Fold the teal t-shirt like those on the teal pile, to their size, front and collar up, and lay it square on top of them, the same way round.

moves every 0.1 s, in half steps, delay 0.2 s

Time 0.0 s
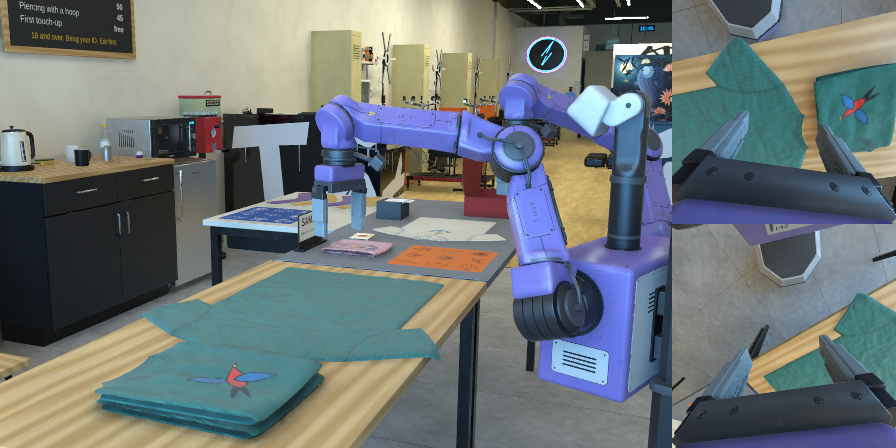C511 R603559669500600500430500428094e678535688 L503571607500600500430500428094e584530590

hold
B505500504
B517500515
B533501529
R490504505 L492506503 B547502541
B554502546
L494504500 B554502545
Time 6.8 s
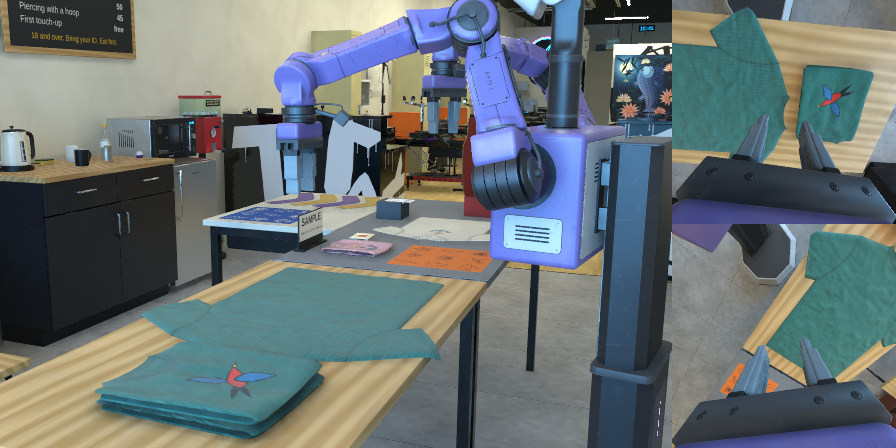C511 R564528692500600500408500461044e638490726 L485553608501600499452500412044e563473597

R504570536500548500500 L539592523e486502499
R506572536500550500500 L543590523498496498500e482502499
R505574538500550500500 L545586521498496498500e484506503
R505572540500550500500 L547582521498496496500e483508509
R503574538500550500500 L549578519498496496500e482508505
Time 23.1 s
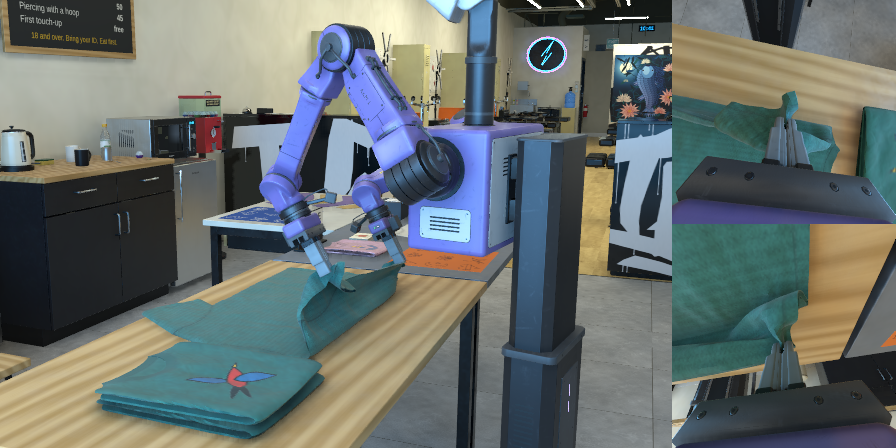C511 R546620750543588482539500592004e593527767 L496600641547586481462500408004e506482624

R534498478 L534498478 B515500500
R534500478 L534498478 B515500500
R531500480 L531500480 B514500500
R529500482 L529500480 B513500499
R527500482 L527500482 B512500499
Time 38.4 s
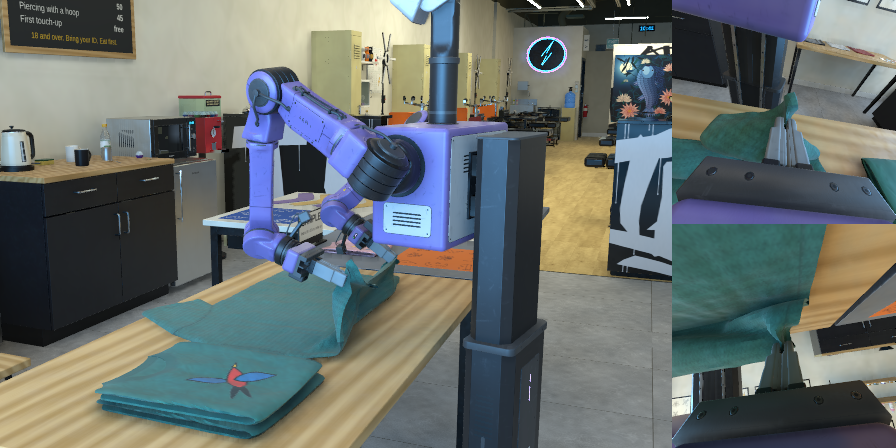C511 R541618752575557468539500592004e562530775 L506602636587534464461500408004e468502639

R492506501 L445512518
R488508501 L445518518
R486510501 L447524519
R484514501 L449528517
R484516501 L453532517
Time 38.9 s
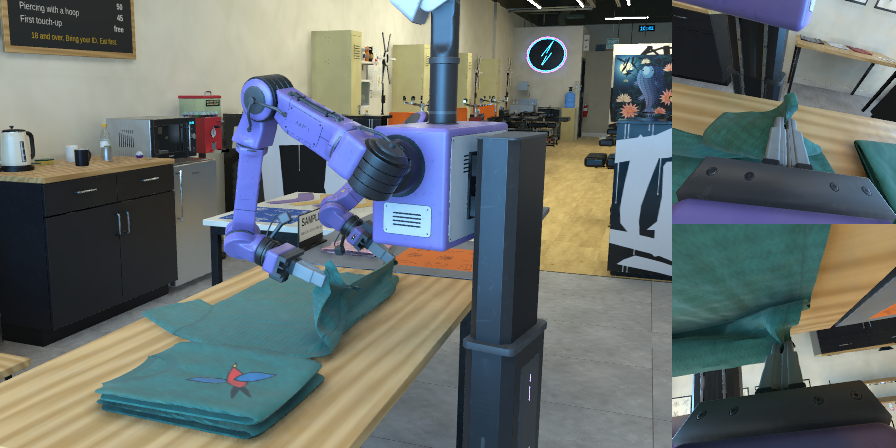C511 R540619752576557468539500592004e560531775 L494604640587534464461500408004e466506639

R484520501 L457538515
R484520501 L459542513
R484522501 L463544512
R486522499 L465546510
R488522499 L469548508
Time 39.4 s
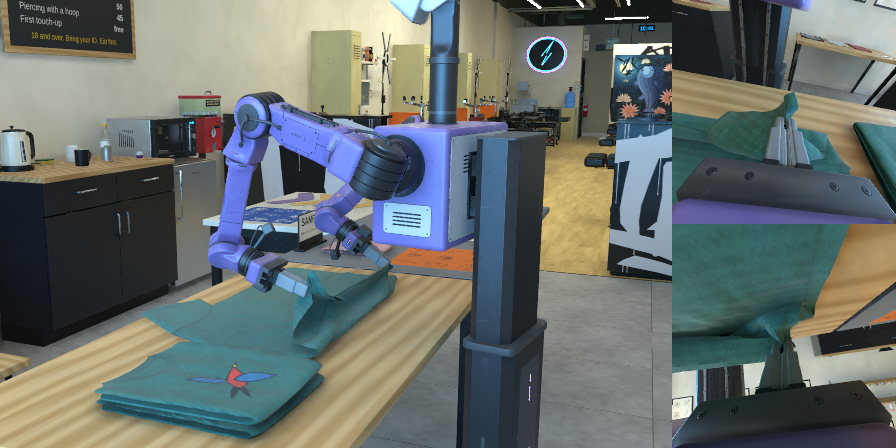C511 R537623752576557468539500592004e557534774 L485611643587534464461500408004e462515640

R490522497 L473550508
R492520499 L478548507
R494518500 L480548507
R496514500 L484544505
R498510500 L486540503
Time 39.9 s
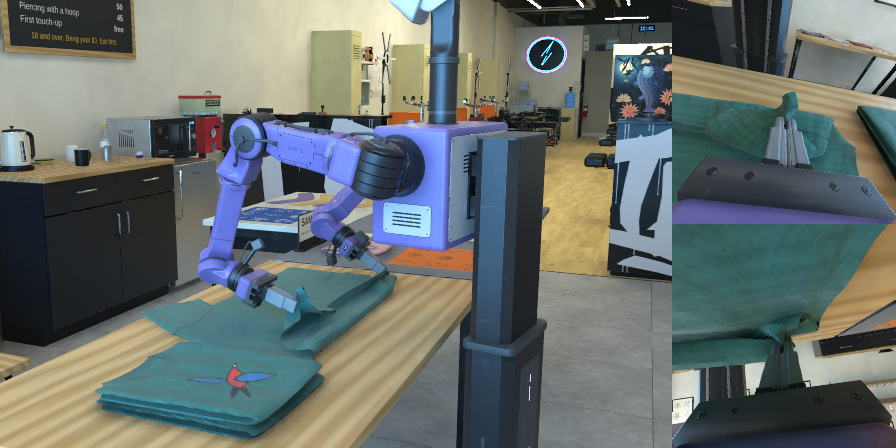C511 R534627752576557468539500592004e553537772 L479621645587534464461500408004e459526641

L492528501
hold
hold
hold
hold
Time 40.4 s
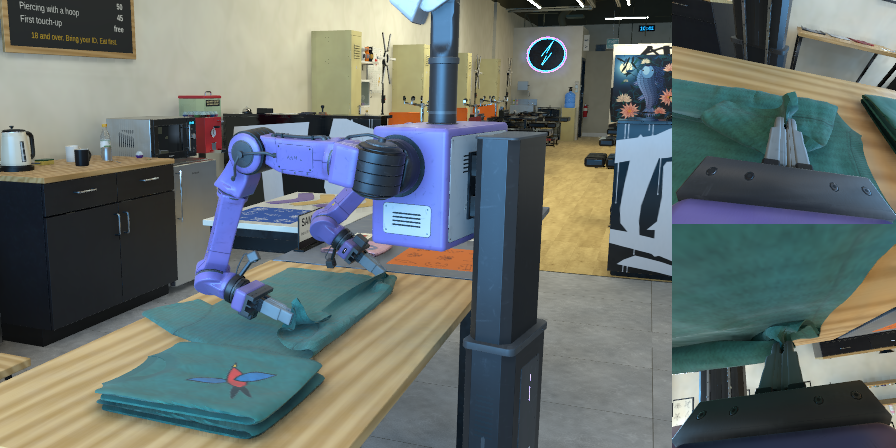C511 R534629752575557468539500592004e553538772 L477627646587534464461500408004e458533642

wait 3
R496500500 L496500502
R494502502500498498500 L492500505
R492502503 L487502507
R492502505 L486502507
R494500506500500500500 L488502505
R496500506
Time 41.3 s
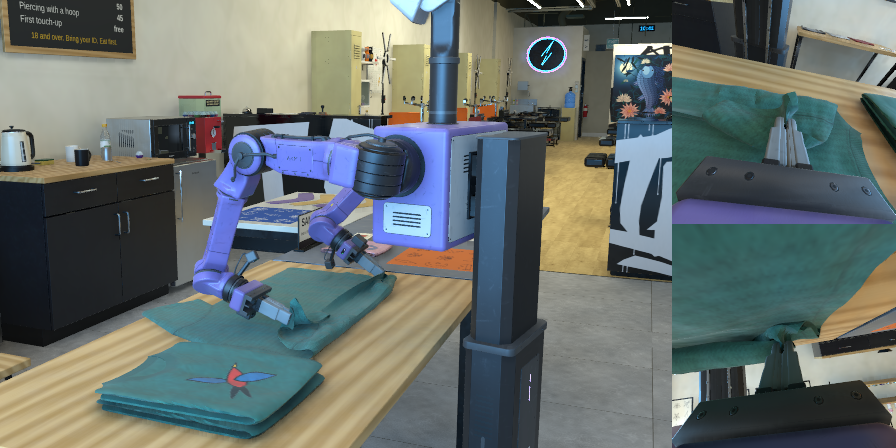C511 R533629752576557469538500592004e551539771 L476627647587534464461500408004e458534642

L496500502
R500500502
hold
hold
R500500500500500500539 L500500500500500500538
hold
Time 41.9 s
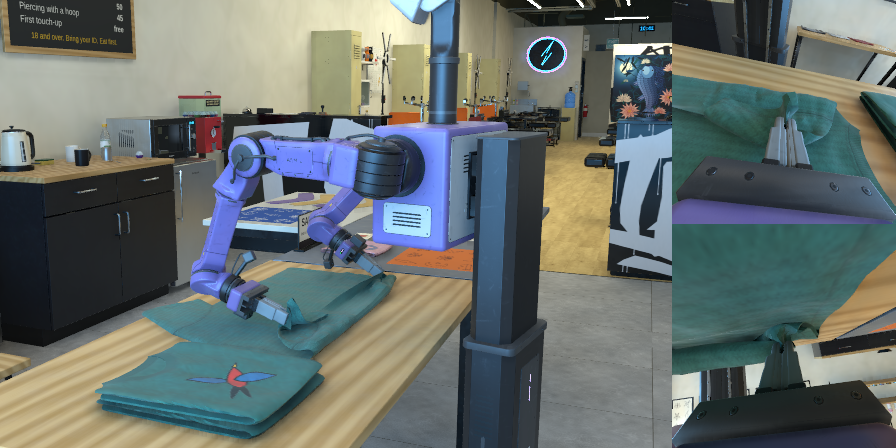C511 R532629753576557469538500592004e551539771 L474628647587534464461500408004e458535642

hold
hold
hold
hold
R500498500 L498500500
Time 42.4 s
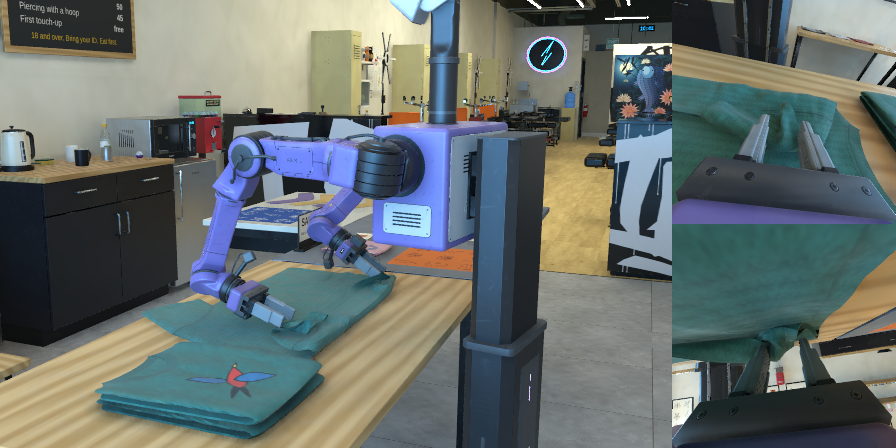C511 R532629753576557469538500592043e551539771 L474628647587534464461500408042e458535642

R496496504 L494498502
R491492509500500502500 L486494505500500502500
R485488513 L479490509
R481484517502500504500 L473486510502500504500
R477480519502500504500 L469482512504500506500
R475478520504502506500 L467480514505500510500
R471474520503500508500 L465476516505500512500
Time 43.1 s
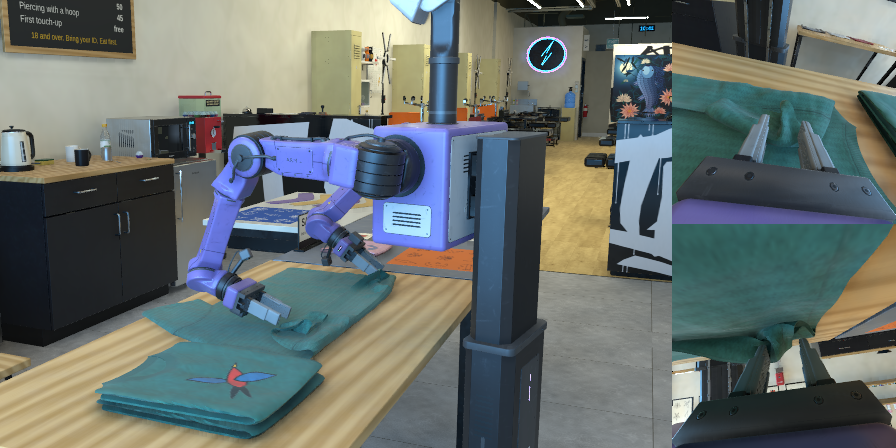C511 R530627755575558469538500592043e550538770 L471626648586535464461500408042e458535641

R470472522505500512500 L463472516507500516500
R468470524505500514500 L463470516507500518500
R470468524507500516500 L463468516509500523500
R470466524507500516500 L465466516510500527500
R470466524509500519500 L465464516512500529500
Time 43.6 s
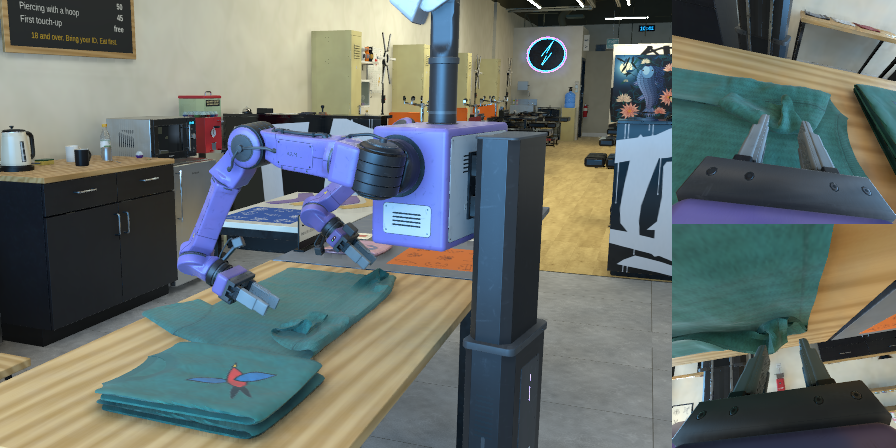C511 R525622759571563470538500592043e550535770 L464622651583544465461500408042e458529641

R470466522509500521500 L469464514512500529500
R473468520509500521500 L471464512512500529500
R477470519507500518500 L473468512512500527500
R481474515507500516500 L477472511510500525500e526444500
R487482509 L486480507507500516500
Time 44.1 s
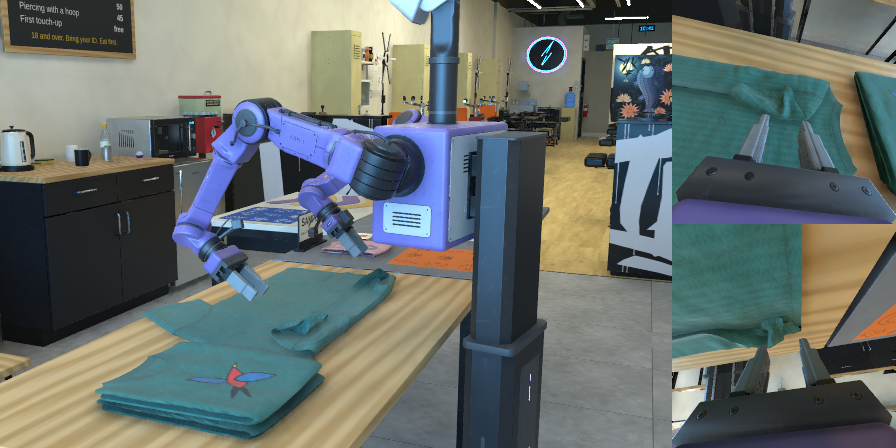C511 R519616764563574474539500592043e554529772 L458615654573561469461500408042e461516640

hold
hold
hold
hold
hold
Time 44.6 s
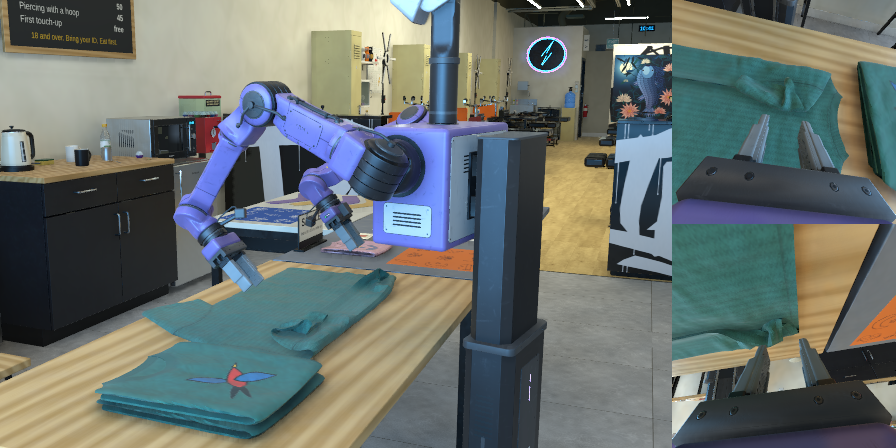C511 R516612766557579476539500592043e557526772 L455611656565571473462500408042e465509640

R506500498504512506500 L504500498502500504494
R510498499505524512500 L508502495504500506500
R514498497509534517500 L513502493503500510494
R514498497509538519500 L517504491503500512500
R516498495511540519500 L519504491505500514494
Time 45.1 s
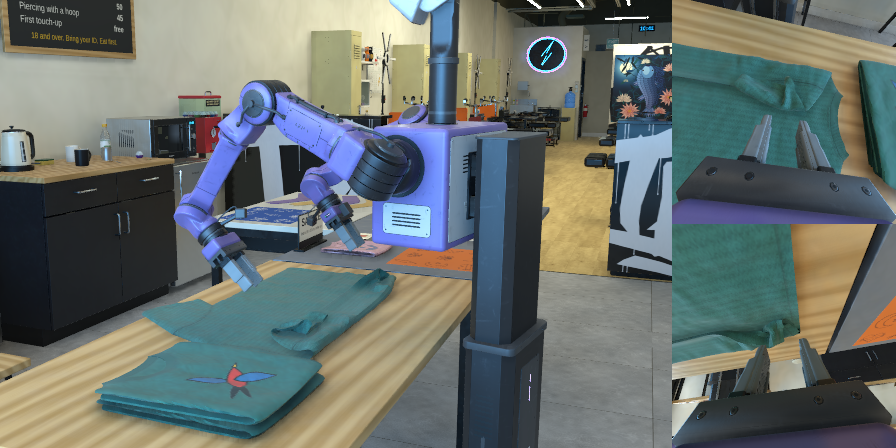C511 R517612766554580475543500590043e560526774 L455611656564572473462500408036e465508640

R516498495513542519500 L519504489505500514500
R516498493515542517500 L521504489507500514494
R516500493515542517500 L521506487507500514500
R518500493515544515500 L523506487507500516494
R518502493515544513500 L523508487507500516500
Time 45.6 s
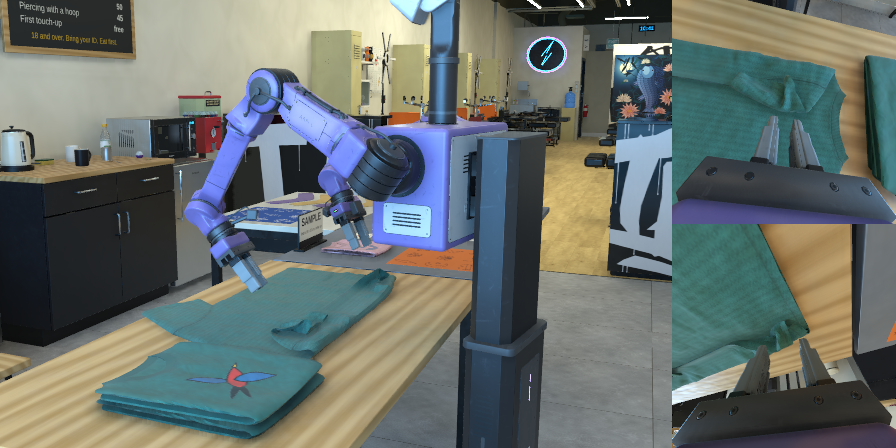C511 R520612765535588469566500575043e576526779 L458612654558578476462500408019e469502639

R518502493515544513500 L525508488507500518495
R519502491515544511500 L525510486507500516500
R519502491517544511500 L525510486507500516497
R521502491517546509500 L525510486507500516500
R521504491518546507500 L527510488507500516500
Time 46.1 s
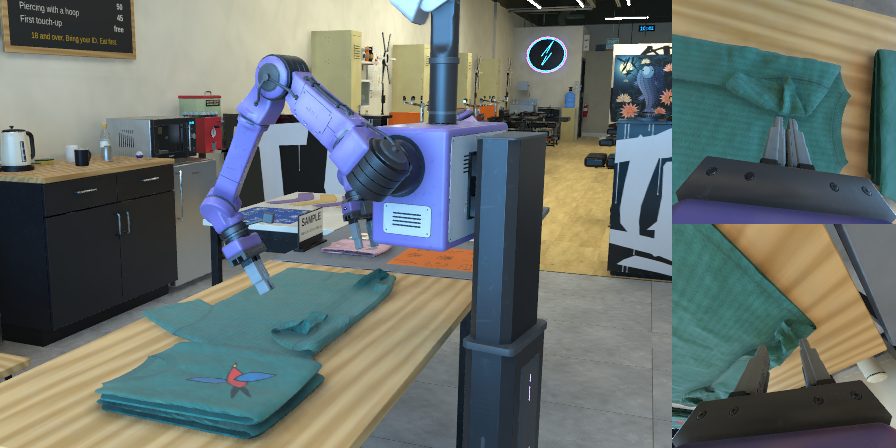C511 R523613764517594471586500552043e592529780 L463614651548585480462500408007e474495638

R521504491518544505500 L525512486507502516500
R519506491516542505500 L525512488507502516500
R519506491516542503500 L525512488507500516500
R519506489516542503500 L523512487507500516500
R521506489516542501500 L523512487505500514500
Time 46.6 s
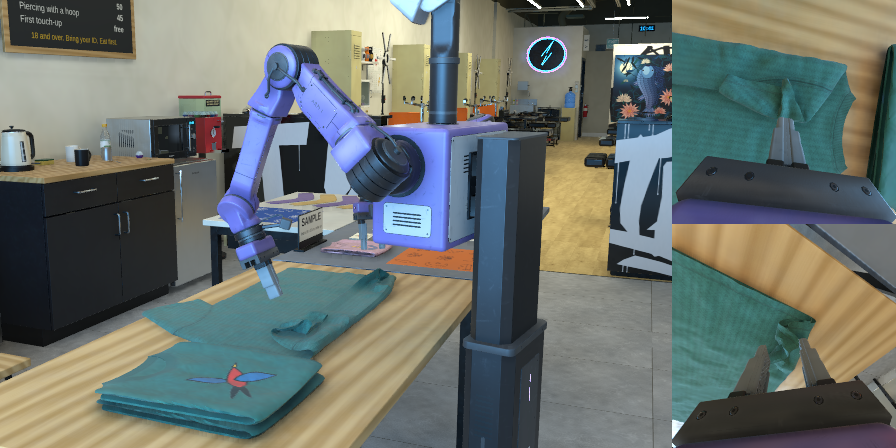C511 R528613762505598480597500523043e604532778 L468616649538591484461500408000e478490638

R521508489514540501500 L523514487505500514500
R521508491512540499500 L523514489505500512500
R519508491512538499500 L521512489505500512500
R519508491512538499500 L519512491505500512500
R519508489510536499500 L517510491505500510500
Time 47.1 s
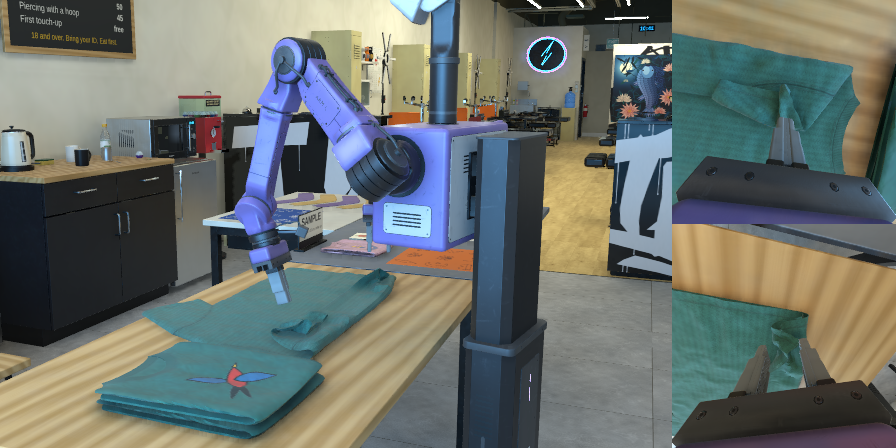C511 R532615760499599490600500495043e612536776 L473619646528595488461500408000e482487637

R519508489510534497500 L517510491503500510500
R519508491508532497500 L514510493503500508500
R517508491508530497500 L513510493
L508506497502500504500
R506504496
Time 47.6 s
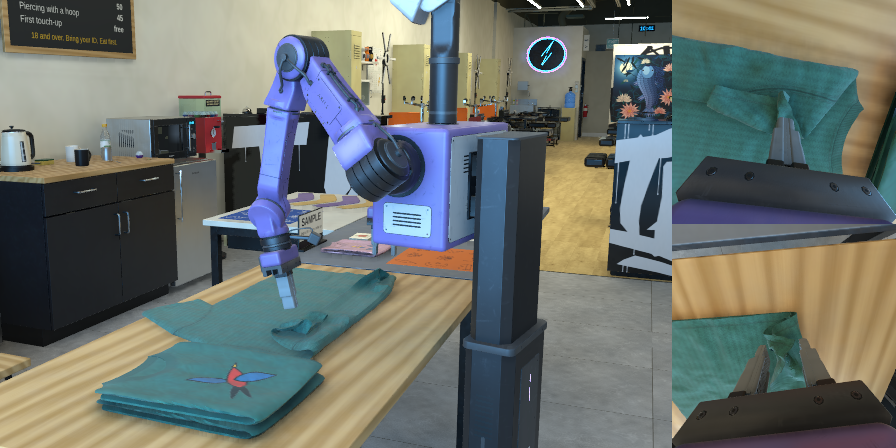C511 R535616758499600498595500470043e615538775 L477621644521597491461500408000e483486637

R502502498502504500500
R500502500500502500500
R500500500
hold
R500502498 L500502498502500502500
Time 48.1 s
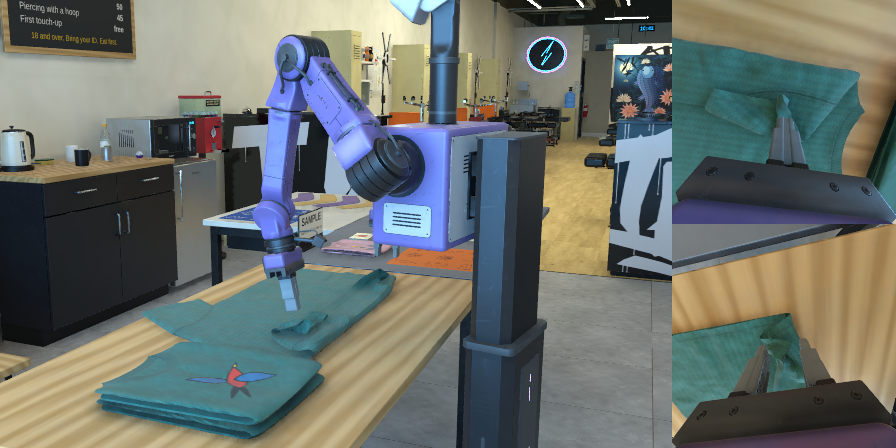C511 R537617758500600500592500461043e615538775 L478622644519598492461500408000e483486638

R498504494 L502506496502500504500
R499508492 L504510494502500506500
R497512488 L504514494502500506500
R497516488 L504516494503500508500
R497518488 L506518494503500508500
R497520488 L506518494505500508500
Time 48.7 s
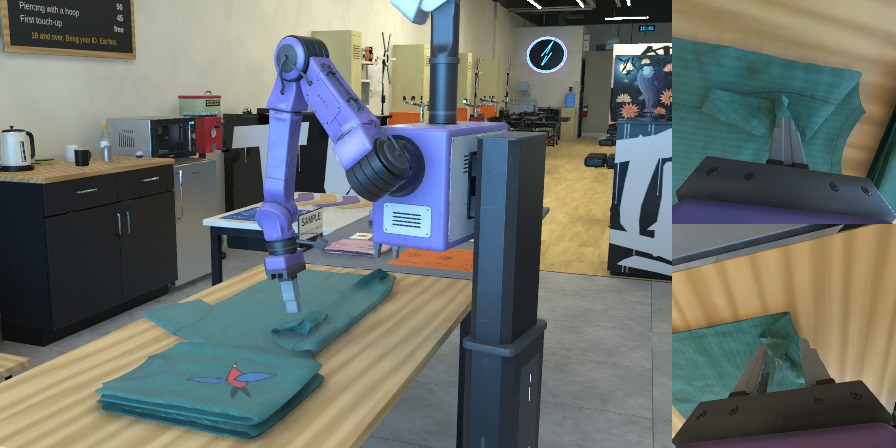C511 R536618757500600500592500461043e614538776 L478623643517598493461500408000e483487638

R499524488 L506520496503500508500
R499526488 L506520498503500508500
R499528490 L506520498503500508500
R499528492 L506520500503500508500
R499528492 L506520502504500506500
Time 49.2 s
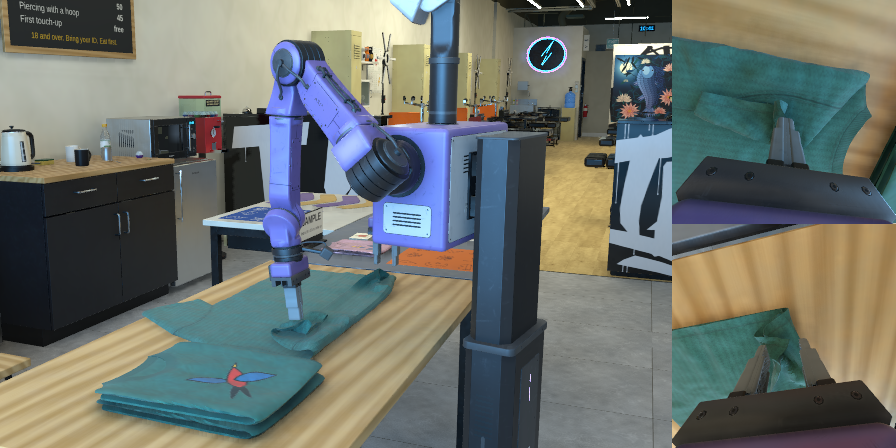C511 R536623754500600500592500461043e611537777 L479627642511599495461500408000e481489639

R498528494 L506520504504500506500
R498528496 L506518504
R500526498 L504516504502500504500
R500524498 L504514504
R500518498 L502510504
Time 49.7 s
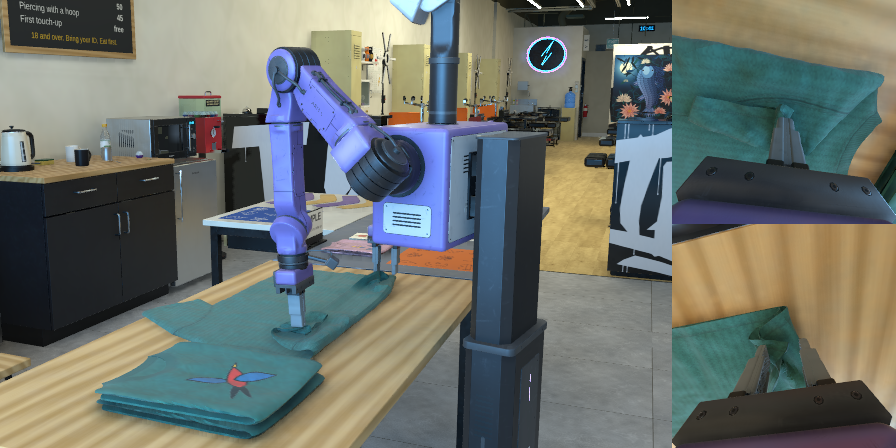C511 R536628753500600500592500461043e607537778 L480631643506600498461500408000e479492641

L502506504
hold
hold
hold
hold
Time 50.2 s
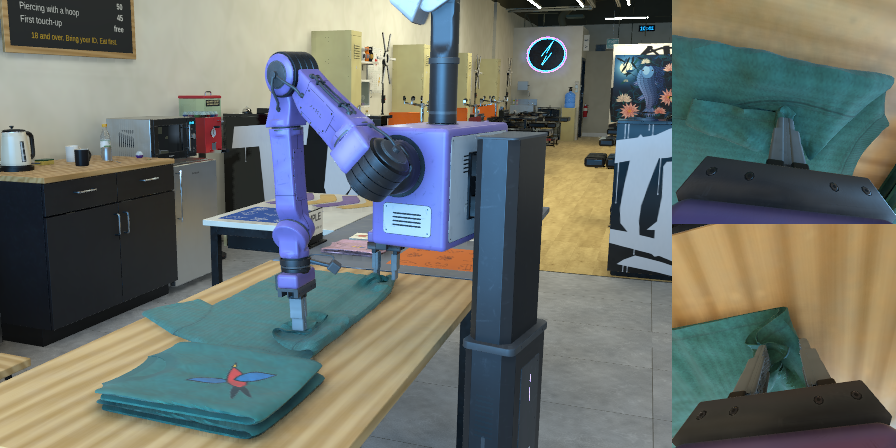C511 R536632752500600500592500461043e605537779 L481633644505600498461500408000e478494642

L500502500
L500506500
L500508500500500502500
L500510500
L500508500
L500508500
L500508500
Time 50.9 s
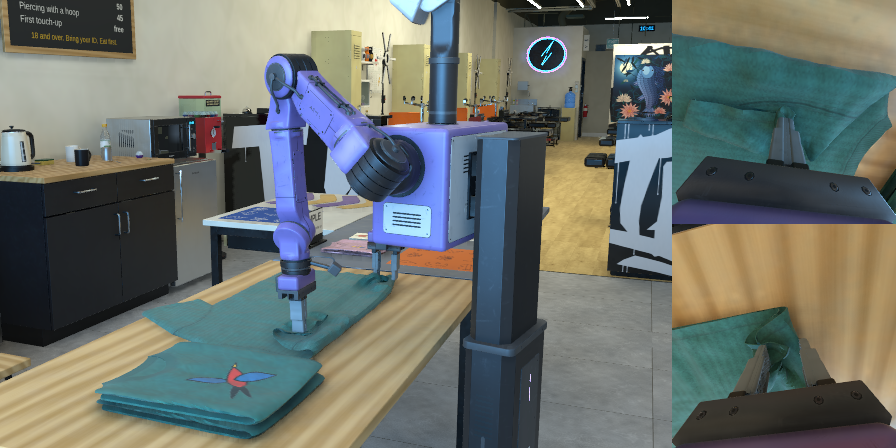C511 R536632752500600500592500461043e605537779 L481634644504600498461500408000e478495643

L500510500
hold
L500498500
L500498500
hold
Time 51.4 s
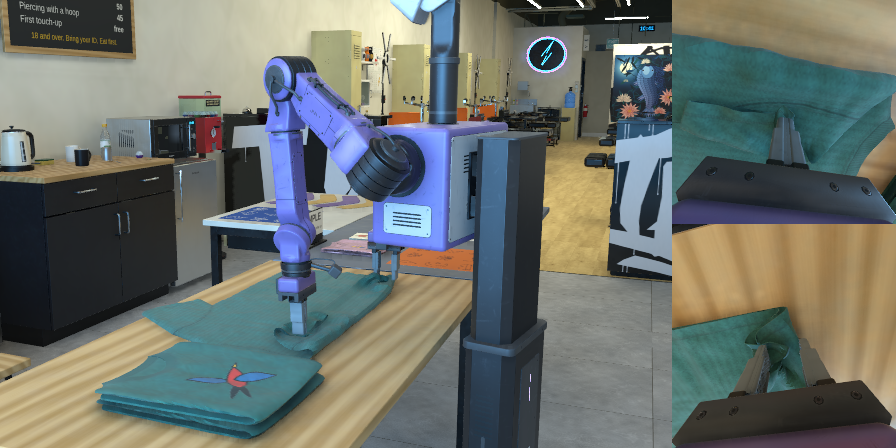C511 R536632752500600500592500461043e605537779 L481635644504600498461500408000e477496643

hold
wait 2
R500500500502500504500
R500502500503500508500
R500504502505500512500
R500504504507500516500
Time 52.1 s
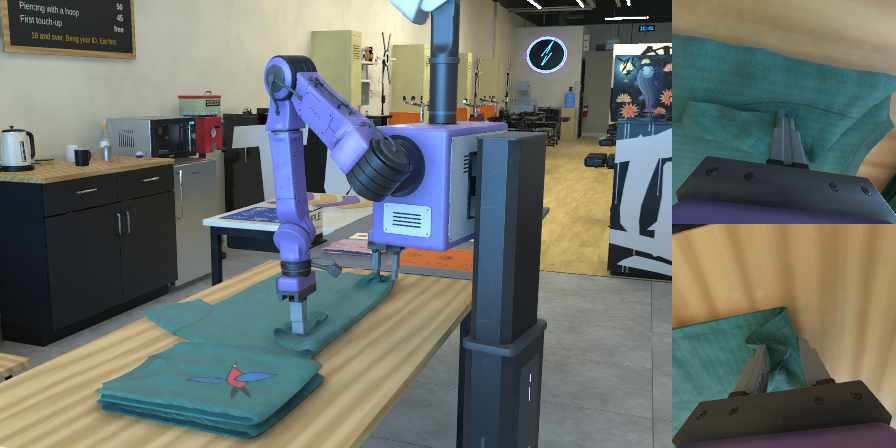C511 R536632752499600500592501461043e605537779 L481635644504600498461500408000e477496643

R500504504507500516500
R498502502507500514500
hold
hold
hold
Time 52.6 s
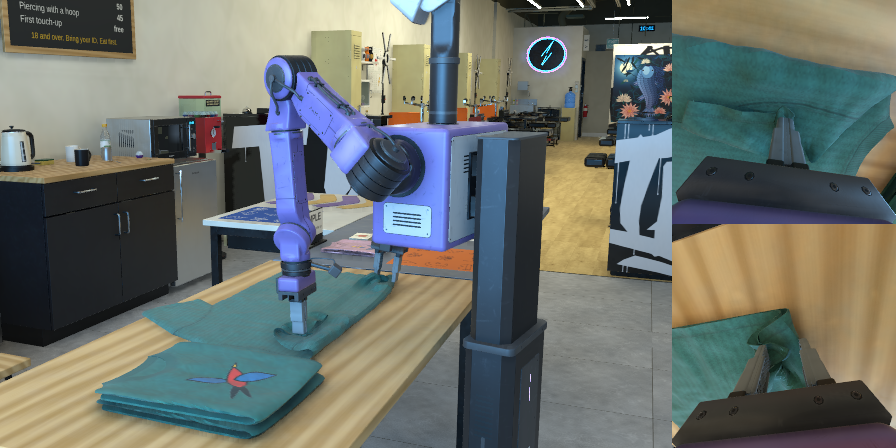C511 R536632753489599505591512461043e611539777 L481635644504600498461500408000e477496643

R500502500500500502500
hold
hold
hold
R496498502500500496494
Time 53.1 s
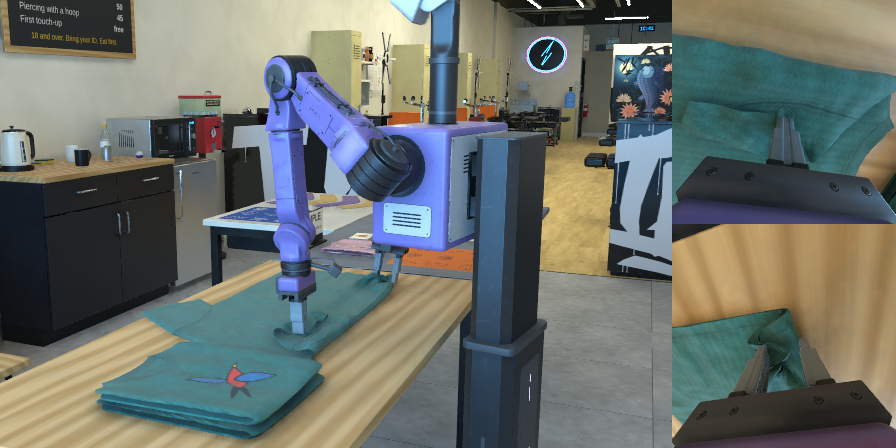C511 R535633753487599505591514462043e612540776 L481635644504600498461500408000e477496643

R492498503498500494500
R490498503497500492494
R488498503497500492500
R490498503497500492494
R490498505497500492500
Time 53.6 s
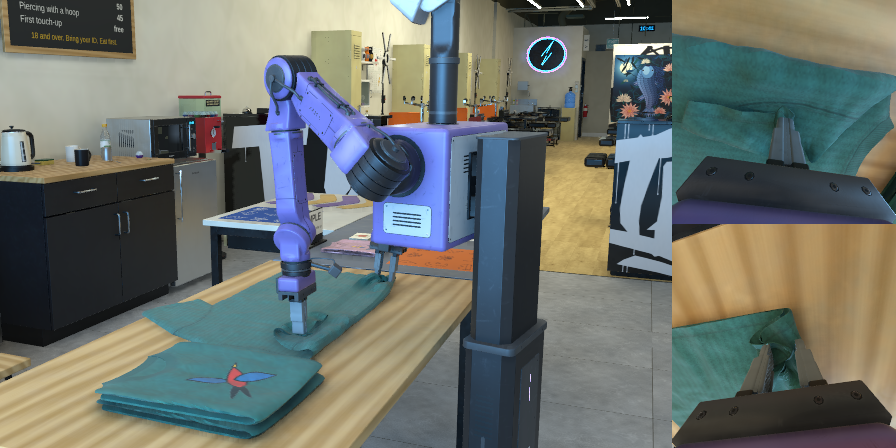C511 R534633753490599504592511461032e610539777 L481635644504600498461500408000e477496643

R492500503496500494494
R494500504498500496500
R496500502500500496494
R498500500500500498500
R500500500500500500495
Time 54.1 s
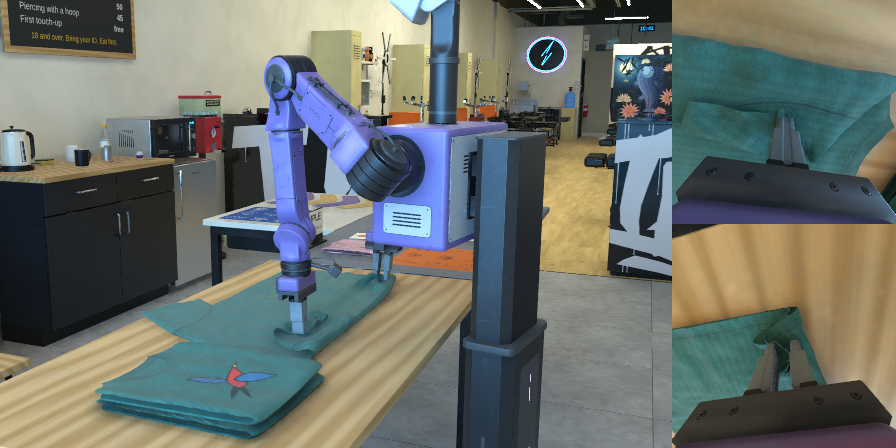C511 R533632754495600502592506461014e605537779 L481635644504600498461500408000e477496643

hold
R500500500500500500497
hold
R500500500500500500497
hold
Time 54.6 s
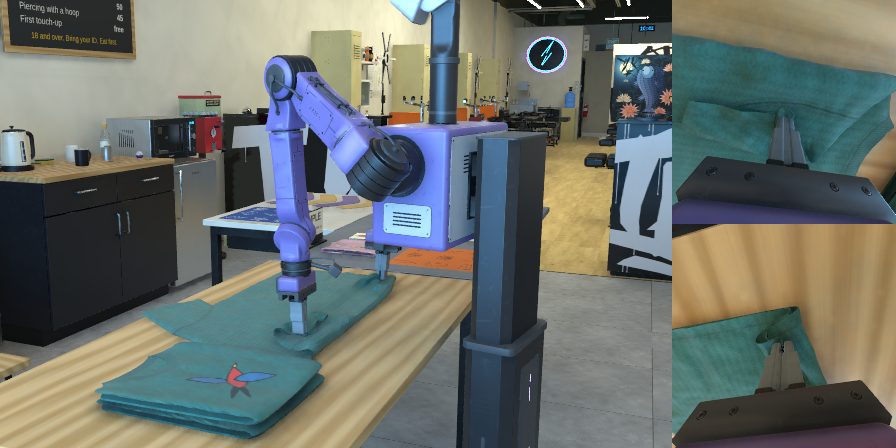C511 R533632754495600502592505461004e604537779 L481635644504600498461500408000e477496643

hold
R502488502498500496504
R504478502496500494500
R506466504497500490500
R510462503495498488500
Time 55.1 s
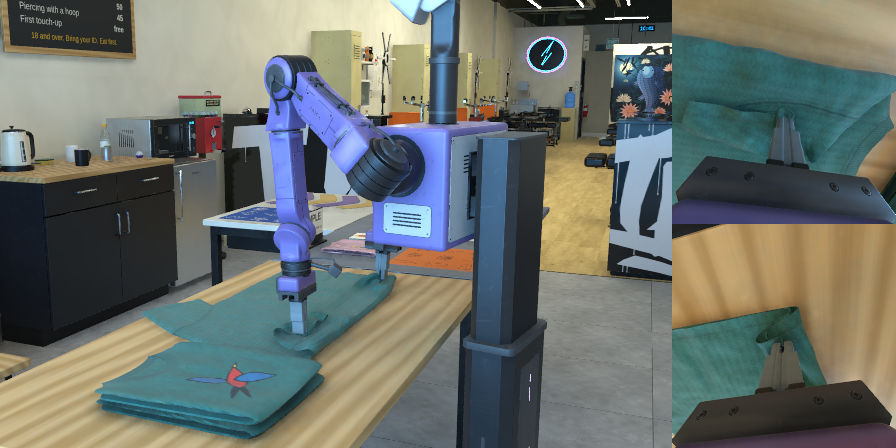C511 R533632754496600502592505461004e604537779 L481635644504600498461500408000e477496643

R512458503495498486500
R516458501493500484500
R518458501493500484500
R520460499493500484500
R522462497493500482500
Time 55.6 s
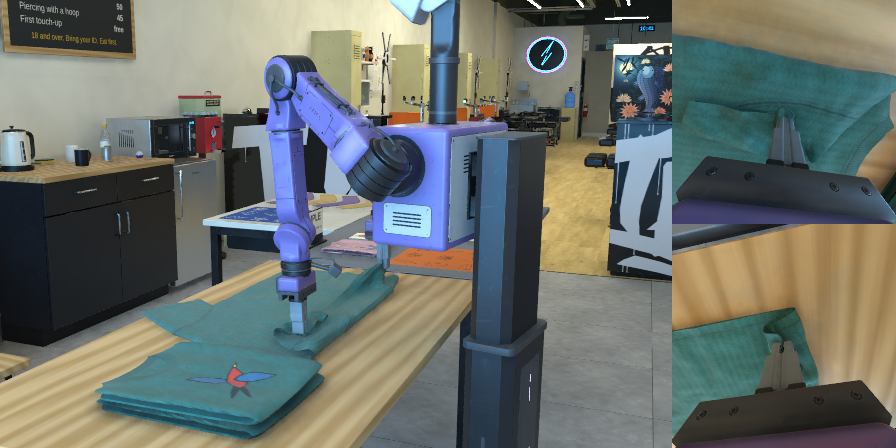C511 R535624755505600498592495462004e606535778 L481635644504600498461500408000e477496643

R524466496491500481500
R526470494491500479500
R531474492491500479500
R533480490493500482500
R533484488493500482500
